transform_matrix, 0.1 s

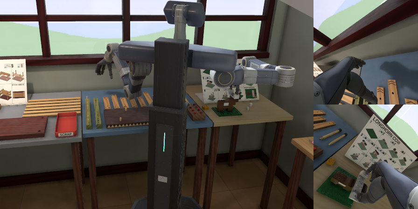R 508 -264 151, -1 -1 -100, 88 47 -1, 44, tips 14 6 124, 15 87 125, 6 43 74, -10 40 66, -21 39 60. L 433 581 166, 0 0 -100, -50 -87 0, 96, tips 15 12 123, 21 -106 124, 4 -106 125, -13 -107 122, -28 -104 102. Base. Camera -1363 -300 804, 88 25 -39, 29 -96 3
right matrix: -0.473 0.881 -0.007 0.508 0.881 0.473 -0.008 -0.264 -0.003 -0.010 -1.000 0.151; gripper: 0.044; thumb: 0.014 0.006 0.124; index: 0.015 0.087 0.125; middle: 0.006 0.043 0.074; ring: -0.010 0.040 0.066; little: -0.021 0.039 0.060
left matrix: 0.866 -0.500 0.001 0.433 -0.500 -0.866 -0.005 0.581 0.003 0.003 -1.000 0.166; gripper: 0.096; thumb: 0.015 0.012 0.123; index: 0.021 -0.106 0.124; middle: 0.004 -0.106 0.125; ring: -0.013 -0.107 0.122; little: -0.028 -0.104 0.102
base: 0.000 0.000 0.000

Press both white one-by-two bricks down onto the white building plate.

right matrix: -0.472 0.882 -0.007 0.508 0.882 0.472 -0.002 -0.266 0.002 -0.008 -1.000 0.157; gripper: 0.039; thumb: 0.017 0.011 0.124; index: 0.015 0.086 0.125; middle: 0.006 0.044 0.073; ring: -0.010 0.041 0.065
left matrix: 0.866 -0.500 0.001 0.434 -0.500 -0.866 -0.003 0.580 0.002 0.002 -1.000 0.167
